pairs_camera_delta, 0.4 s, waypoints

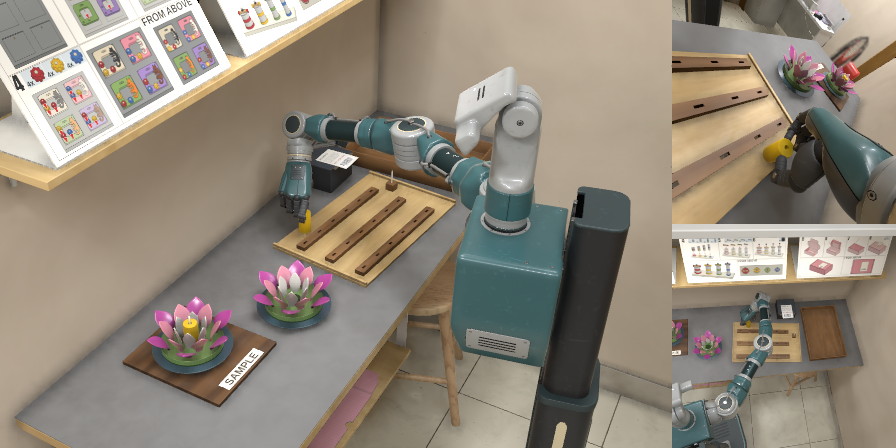R -79 -16 1951, 0 83 56, -9 55 -83, 14, tips 17 26 107, 17 66 108, 6 44 70, -10 40 62, -21 39 56. Base. Camera 1125, 0 -83 -56

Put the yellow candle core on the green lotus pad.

position x=+0 y=-19 z=-13 grip=-14 thumb thumb_x=+0 thumb_y=+4 thumb_z=-2 index index_x=+1 index_y=-7 index_z=-3 middle middle_x=+0 middle_y=+0 middle_z=-4 ring ring_x=+0 ring_y=+0 ring_z=-4 little little_x=+0 little_y=+0 little_z=-3 | base forward=+0 left=+0 turn_left=+0.0
